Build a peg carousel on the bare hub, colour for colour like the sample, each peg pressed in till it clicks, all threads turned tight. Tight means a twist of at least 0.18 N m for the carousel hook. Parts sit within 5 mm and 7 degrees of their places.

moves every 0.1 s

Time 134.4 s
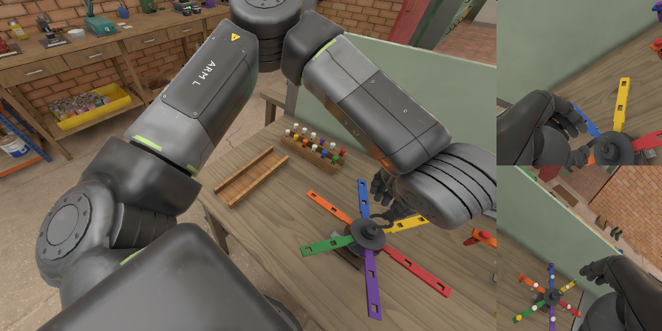C549 R630518256500600500571500571096t515488623i521606624m504606625r487607622l472604602e625524185 L577590303500600500445500417017t512467623i521437625m504435625r487435622l473433610e511518338 E545548

L498488500t503504501
hold
hold
hold
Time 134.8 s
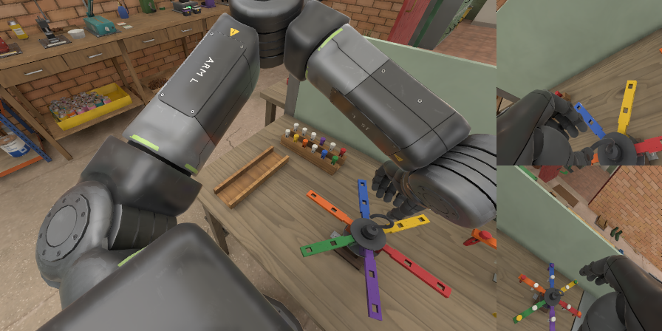C549 R630517256500600500571500571096t515488623i521606624m504606625r487607622l472604602e625524185 L577587303500600500448500415021t515471624i521436625m504435625r487435622l473433610e511517337 E545548

hold
Lt500503501i500495502m500499501r500500499
Lt500514502i501483503m500490502r501508495l501503499
Lt500528502i501472502m501476503r502520479l504518490
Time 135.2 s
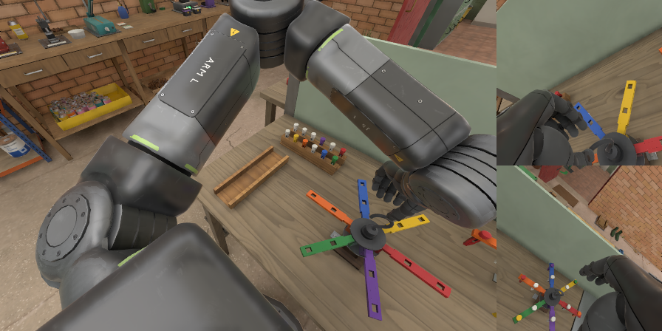C549 R630517256500600500571500571096t515488623i521606624m504606625r487607622l472604602e625524185 L577587303500600500448500415031t515476625i522429627m504432626r488437620l473433609e511517337 E545548

Lt500533499i502470499m502470501r502525460l507529472
Lt500527496i502476496m502470498r500515454l505522459
Lr500502472l501508464
Lt500506498r501499489
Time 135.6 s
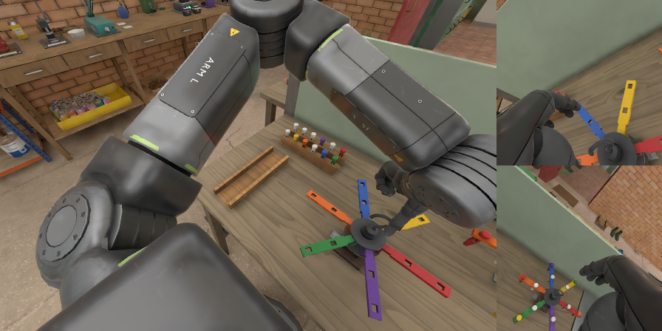C549 R630517256500600500571500571096t515488623i521606624m504606625r487607622l472604602e625524185 L577587303500600500448500415096t515510623i524395625m506396626r489461571l479462568e511517337 E545548

Lr501500498
L498499501t500494502i500501501m500501500r501500496l501500497
L498500507t500488502i500507501m500507500
L497501516t500485501i500512501m500512500
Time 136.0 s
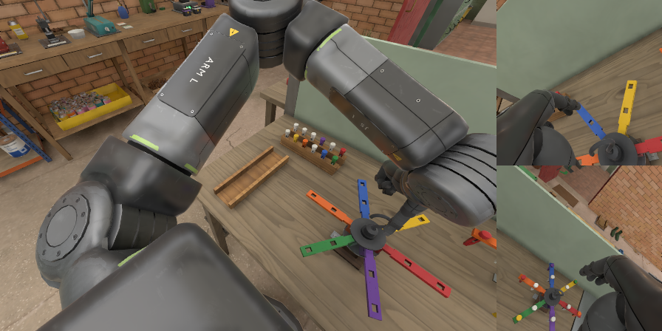C549 R630517256500600500571500571096t515488623i521606624m504606625r487607622l472604602e625524185 L577587304500600500448500415094t515506625i524398626m506396626r490460567l479461560e511517338 E545548

L495503529500499500500t500489500i500510500m500511500
L493505540t500492500i500506499m500512500
L493507547t500490500i500507499m500512500
L492508550t500487500i500510500m500512500
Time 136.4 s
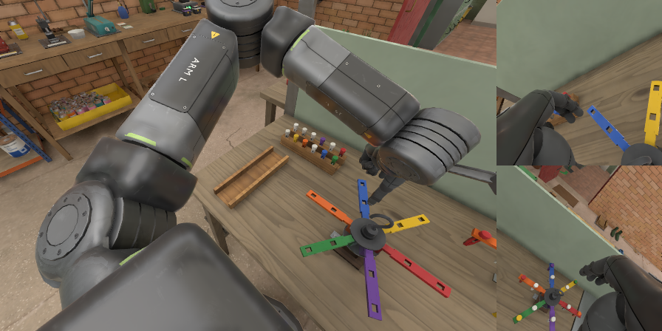C549 R630517256500600500571500571096t515488623i521606624m504606625r487607622l472604602e625524185 L575590320500600500449500414066t515492625i524410626m506412626r490460566l479461559e500520345 E545548

L492510549i500511500m501512500
L493512550t500491500i500511500m501512500
L493513549501499500500t500491500i500512500m500512500
L493513549t500492500i500511500m500506500e478510509
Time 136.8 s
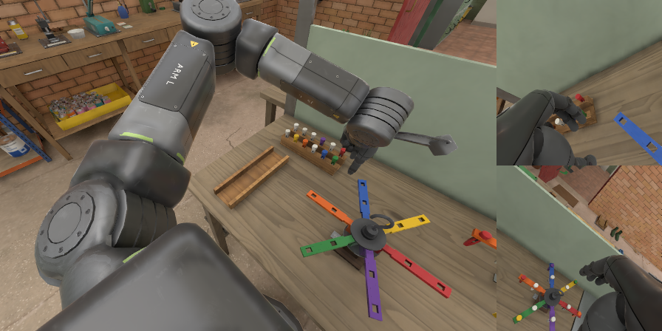C549 R630517256500600500571500571096t515488623i521606624m504606625r487607622l472604602e625524184 L572595341499600500449500414038t515479625i524425626m507428626r490460566l479461559e489526351 E545548

L492515548500499499500t500496500i500506500m500504500e480509507
L492515549t500498499m500503499e481512507
L493515548i500502500m500502500
L493516548
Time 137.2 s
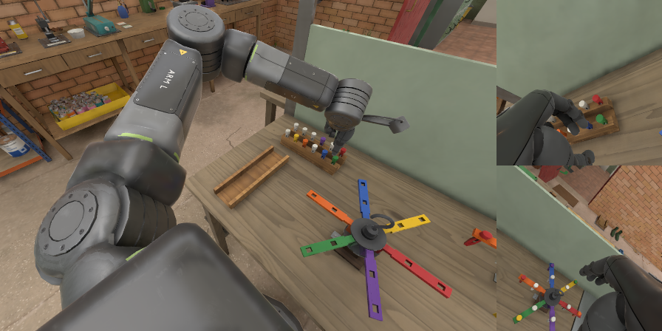C549 R630517256500600500571500571096t515488623i521606624m504606625r487607622l472604602e625524184 L569602363500600499450499414028t515474624i524431626m506432625r490460566l479461559e481531354 E545548

L493517547501499500500
L493518547
L494520542
L494522534
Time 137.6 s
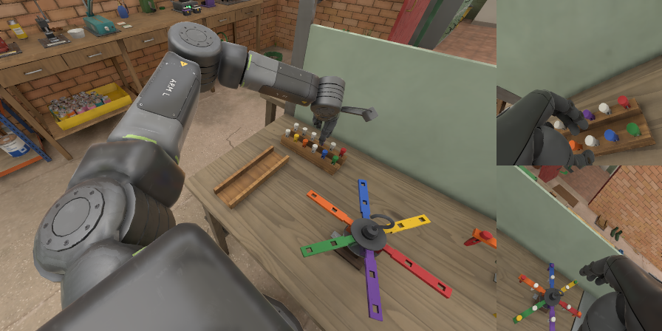C549 R630517256500600500571500571096t515488623i521606624m504606625r487607622l472604602e625524184 L567610383499600500450499413027t515474624i524433626m506432626r490460566l479461559e479537355 E545548

L496521521
L498518509
L500511501
hold
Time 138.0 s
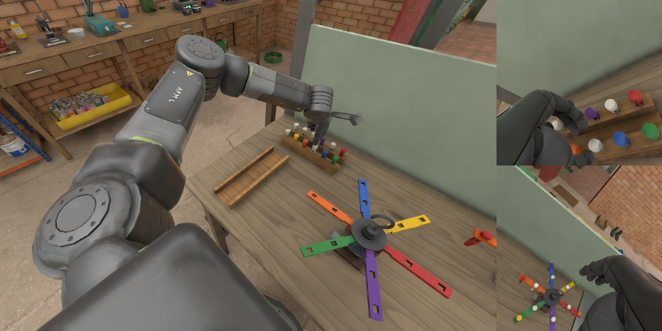C549 R630517256500600500571500571096t515488623i521606624m504606625r487607622l472604602e625524184 L566618389500600500450500413027t515474624i524433626m506432626r490460566l479461559e480542356 E545548

L499499499
hold
hold
L499504499
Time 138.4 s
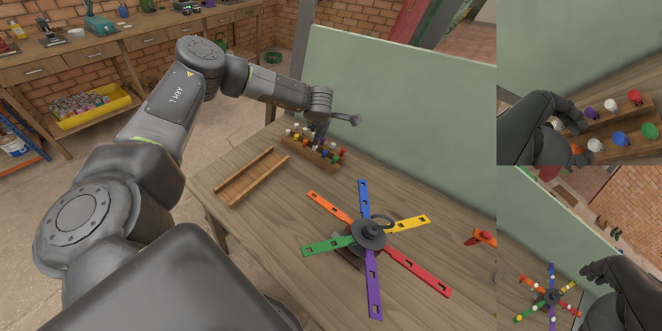C549 R630517256500600500571500571096t515488623i521606624m504606625r487607622l472604602e625524184 L566619389500600500450500413027t515474624i524433626m506432626r490460566l479461559e480542356 E545548

L499510498
L499514498
L499513499i500503500m500502500
L499509499t500497501i500506500m500506500
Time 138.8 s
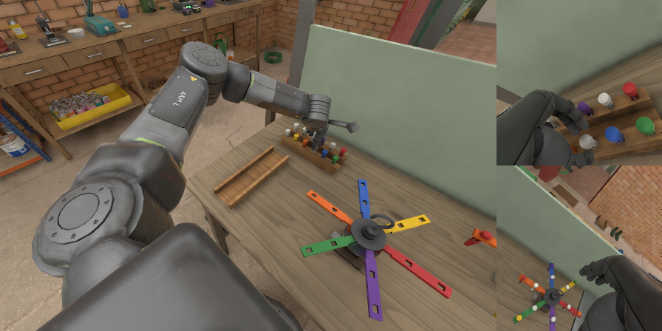C549 R630517256500600500571500571096t515488623i521606624m504606625r487607622l472604602e625524184 L566624388500600500450500413025t515474624i524434626m506434626r490460566l479461559e481545356 E545548

L499505499500499499500i500506500
Lt500496500i500506499m500506499
L499499500500500500500t500494500i500506500m500506500
Lt500494500i500506500m500505500
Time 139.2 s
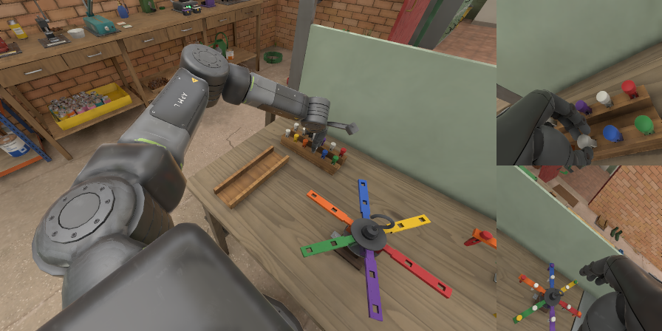C549 R630517256500600500571500571096t515488623i521606624m504606625r487607622l472604602e625524184 L566625388500600500451500413013t515470625i524442626m507441626r490460566l479461559e481546356 E545548

Lt500499500i500505500m500501500
Lt500496499i499502499m500502499
Lt501490497i499503498m500504498r500500499l500500499
L499492499t501488496i499504498m499505497r500500497l500500497
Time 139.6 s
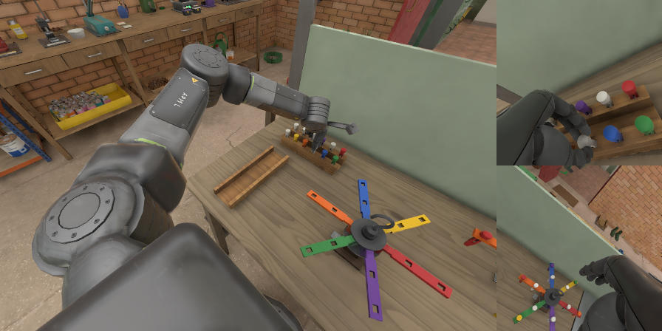C549 R630517256500600500571500571096t515488623i521606624m504606625r487607622l472604602e625524184 L566625388500600500451500413012t515469625i524443625m507441626r490460565l479461559e481546356 E545548

L499482499t501489497l501500497
L499470500m499506498r500500497
Re500500500 L500461499r500500497l501499497e494479499
L502459490500504500500i499505498r500500497e493478498
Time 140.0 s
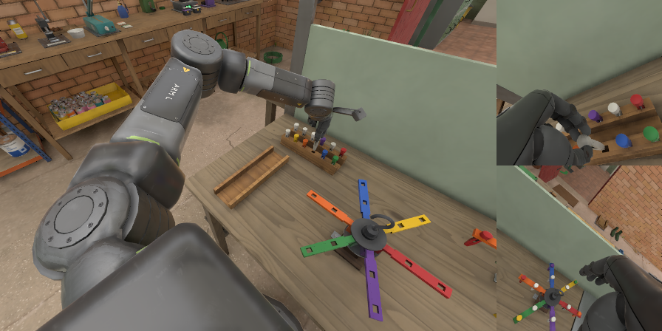C549 R630517256500600500571500571096t515488623i521606624m504606625r487607622l472604602e625524184 L566612388500600500450500413011t515468624i524443625m506442626r491460561l479461555e479540356 E545548

L505463478500510500500e492481498
L508471465500516500500t501489497r500500497l500500498
L511478456500520500500l500500498
L512484451499523500500
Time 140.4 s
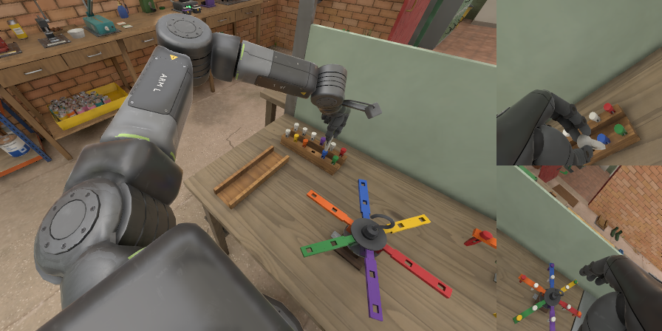C549 R630517256500600500571500571096t515488623i521606624m504606625r487607622l472604602e625524184 L570601372500600500430501429011t515468624i524443625m506442626r491460558l479460552e476533355 E545548

L512486449499524500500t501487496i498506498m500506497r499499498l500499499
L512487449500524500500t501486496m500507497
L512488449500523500500l500499499
L513488448499523500500r500498499l500499499e510491497
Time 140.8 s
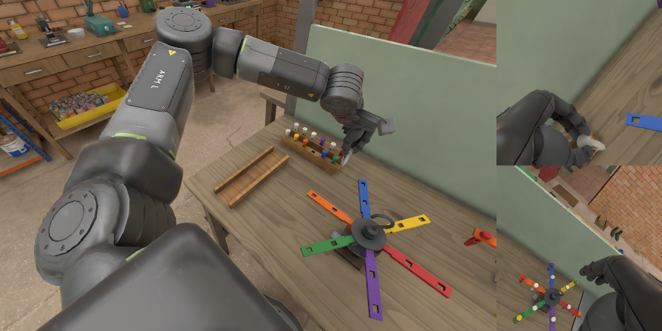C549 R630517256500600500571500571096t515488623i521606624m504606625r487607622l472604602e625524184 L576596350500600500410500457010t515468624i524443625m506442626r490459557l479459551e477531354 E545548

L513489448499524500500e514491496
L512490450500524500500
L511493452500522500500
L509500461499518500500
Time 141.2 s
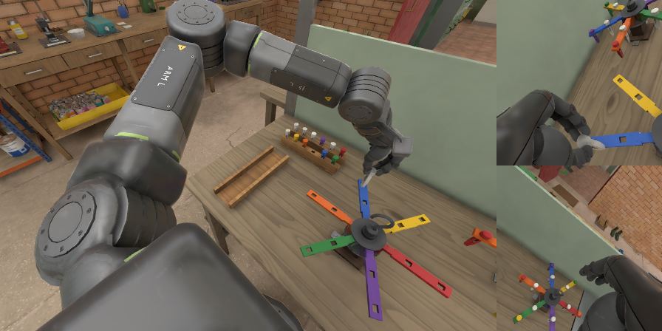C549 R630517256500600500571500571096t515488623i521606624m504606625r487607622l472604602e625524184 L581592329500600500401500490010t515468624i524443625m506442626r490458556l478458551e483528353 E545548

L505509473499512500500
L502513486499507499500
L500515495
L499510499
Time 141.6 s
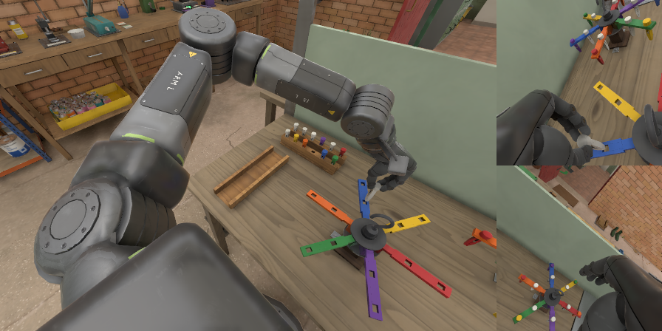C549 R630517256500600500571500571096t515488623i521606624m504606625r487607622l472604602e625524184 L583598324500600499400500499010t515468624i524443625m506442626r490458556l478458551e487531353 E545548

L499504499500500500500t500487496r500499499
hold
hold
hold
hold
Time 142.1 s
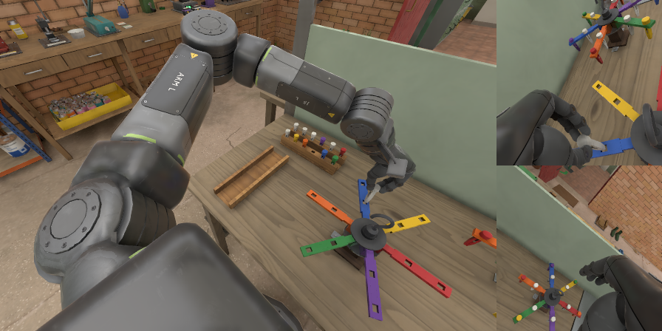C549 R630517256500600500571500571096t515488623i521606624m504606625r487607622l472604602e625524184 L583599324500600500400500499010t515468624i524443625m506442626r490457556l478458551e488532353 E545548

L498498501
hold
hold
L498499500
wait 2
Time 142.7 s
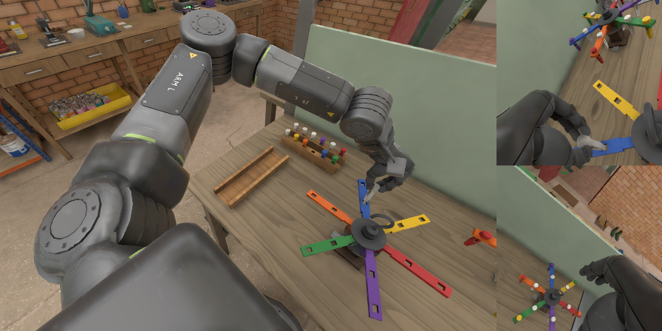C549 R630517256500600500571500571096t515488623i521606624m504606625r487607622l472604602e625524184 L583599324500600499400500499010t515468624i524443625m506442626r490457556l478458551e487532353 E545548

Lt500485496i499507498m500509496
Lt501481494i498509497m500510495
Lt501480493
Lm499511495
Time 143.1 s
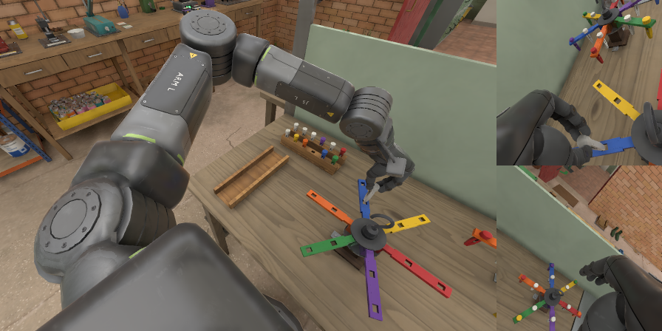C549 R630517256500600500571500571096t515488623i521606624m504606625r487607622l472604602e625524184 L583599324500600499400500499010t514468624i523444625m506442626r490457556l478458551e487532353 E545548

hold
hold
L500499499501501500500
L502500498502503500500
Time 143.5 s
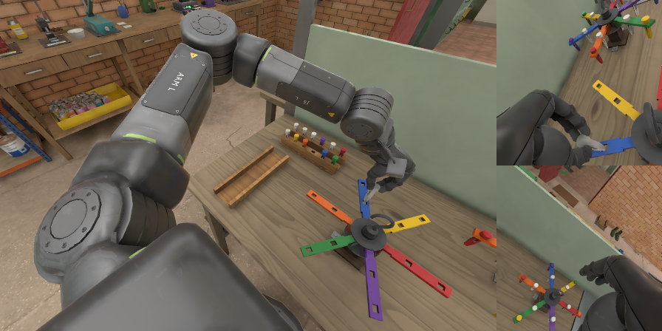C549 R630517256500600500571500571096t515488623i521606624m504606625r487607622l472604602e625524184 L583599324500600500400500500010t514467624i523443625m506442626r490457556l478458551e487532353 E545548

L501503498
L499507499
L498513499
L498517500e504505500
